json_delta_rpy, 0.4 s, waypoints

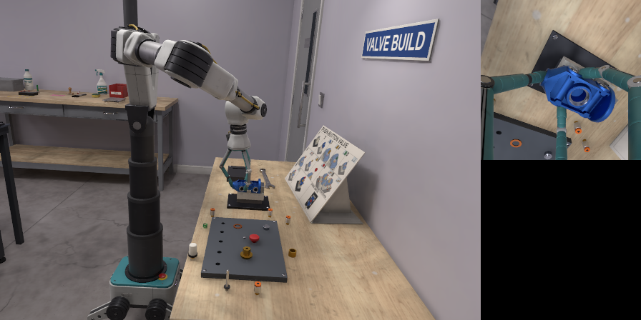R 426 -205 953, 9 0 -100, 100 -2 9, 54, tips 0 -27 197, 31 19 199, -30 19 199. Base. Camera 399 -1373 1431, 2 95 -31, 100 0 6

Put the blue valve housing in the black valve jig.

{"arm": {"position": {"x": -0.3, "y": 0.5, "z": -0.2}, "rotation": {"roll": 0.1, "pitch": -0.1, "yaw": 0.0}, "grip": 0.37, "thumb": {"thumb_x": 0.0, "thumb_y": -9.8, "thumb_z": 0.5}, "index": {"index_x": 6.3, "index_y": 3.7, "index_z": 0.4}, "middle": {"middle_x": -6.5, "middle_y": 3.8, "middle_z": 0.3}}, "base": {"forward": 0.1, "left": -0.1, "turn_left": 0.0}}
